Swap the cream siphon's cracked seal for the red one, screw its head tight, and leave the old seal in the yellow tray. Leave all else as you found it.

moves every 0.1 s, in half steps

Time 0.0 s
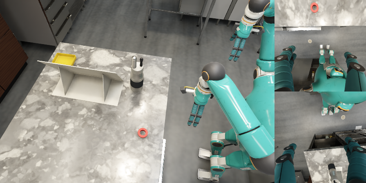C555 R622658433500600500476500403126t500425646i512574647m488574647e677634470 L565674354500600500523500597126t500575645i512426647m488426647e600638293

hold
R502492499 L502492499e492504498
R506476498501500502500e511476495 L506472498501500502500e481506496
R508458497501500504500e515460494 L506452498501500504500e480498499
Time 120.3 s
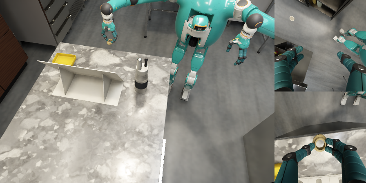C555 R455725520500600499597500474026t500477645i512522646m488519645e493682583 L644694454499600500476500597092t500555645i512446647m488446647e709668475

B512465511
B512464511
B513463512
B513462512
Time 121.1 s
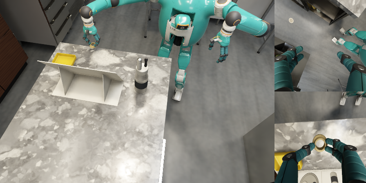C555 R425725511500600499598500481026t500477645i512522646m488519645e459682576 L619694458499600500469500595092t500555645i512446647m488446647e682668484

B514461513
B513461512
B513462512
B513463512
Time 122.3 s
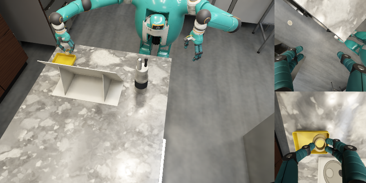C555 R386725494500600499600500491026t500477645i512522646m488519645e413682562 L584694460500600500460500592092t500555645i512446647m488446647e644668492

B508479507
B507482506
B505484505
B504486504
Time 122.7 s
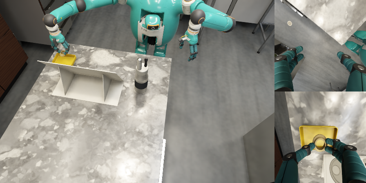C555 R379725490500600500600500493026t500477645i512522646m488519645e404682558 L577694460500600500458500591092t500555645i512446647m488446647e636668493

B504489504
B503492503
B502495501
hold
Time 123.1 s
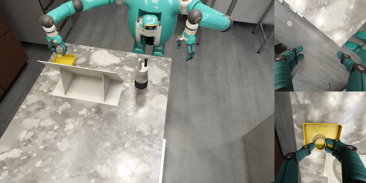C555 R375725488500600500600500493026t500477645i512522646m488519645e401682557 L574694460500600500458500591092t500555645i512446647m488446647e633668494

hold
hold
hold
hold
hold
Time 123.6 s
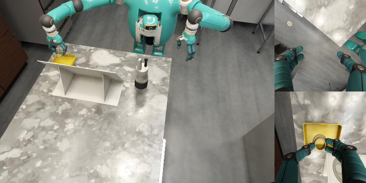C555 R375725488500600499600500493026t500477645i512522646m488519645e401682557 L574694460500600500458500591092t500555645i512446647m488446647e633668494

hold
hold
R502510500
R504522502
R506540504
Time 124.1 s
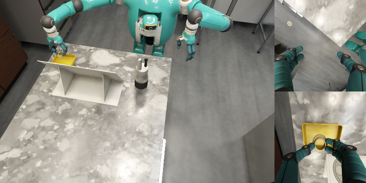C555 R376727489500600500600500493026t500477645i512522646m488519645e400683558 L574694460500600500458500591092t500555645i512446647m488446647e633668494

R508552504
R506558504
R504554502
R502540500
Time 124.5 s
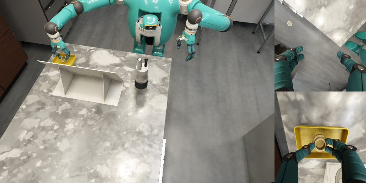C555 R377739490500600500600500493026t500477645i512522646m488519645e400688560 L574694460500600500458500591092t500555645i512446647m488446647e633668494

R500522498
R500508500
hold
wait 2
Rt500503500i500498500m500498500
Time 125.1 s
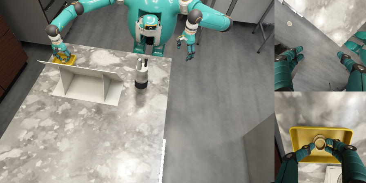C555 R377742490500600499600500493025t500477645i512521646m488519645e400690560 L574694460500600500458500591092t500555645i512446647m488446647e633668494

R500498500t500499500i500501500m500500501
Rt500498500i500502500m500502500
Rt500497500i500503500m500503500
Rt500497500i500504500m500504500
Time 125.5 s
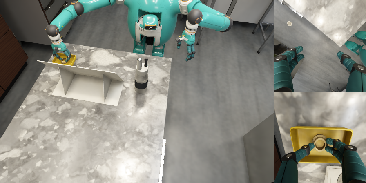C555 R377741490500600499600500493029t500475645i512523646m488521645e400690560 L574694460500600500458500591092t500555645i512446647m488446647e633668494

R500498500t500492500i500509500m500509500
R500492500t500484500i500517500m500517501
R500484500t500481500i500520500m500521501
R500470500t500485500m500517501
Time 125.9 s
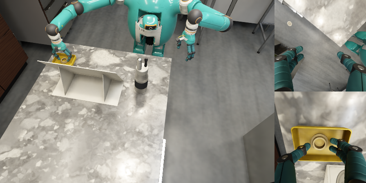C555 R377740489500600499600500493057t500462645i512537647m488535646e400689560 L574694460500600500458500591092t500555645i512446647m488446647e633668494

R500458502m500511500
R502448502m500505500
R508442504
R517434511
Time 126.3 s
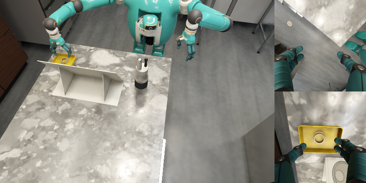C555 R378729490500600499600500493074t500454645i512545646m488545646e399684560 L574694460500600500458500591092t500555645i512446647m488446647e633668494

R523430515
R525432517e493456518
R525440517e495450518
R519456513e497464512
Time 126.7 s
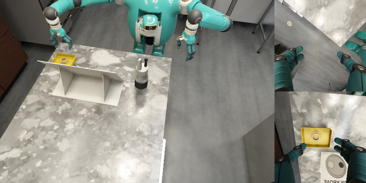C555 R383714493499600499600500493075t500454645i512545646m488546646e398675564 L574694460500600500458500591092t500555645i512446647m488446647e633668494

R512474507
R506492502
hold
hold
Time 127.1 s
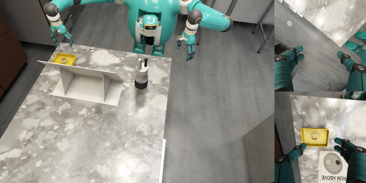C555 R385711494500600499600500493075t500454645i512545646m488546646e398673565 L574694460500600500458500591092t500555645i512446647m488446647e633668494

hold
R500500500
hold
hold
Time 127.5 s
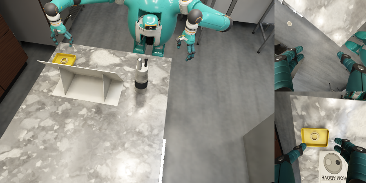C555 R384710494500600499600500493075t500454645i512545646m488546646e398673565 L574694460500600500458500591092t500555645i512446647m488446647e633668494

hold
hold
hold
hold
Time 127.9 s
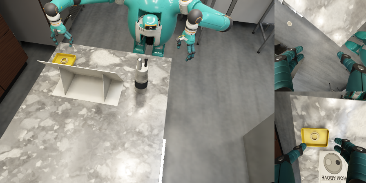C555 R384710494500600499600500493075t500454645i512545646m488546646e398673565 L574694460500600500458500591092t500555645i512446647m488446647e633668494

done
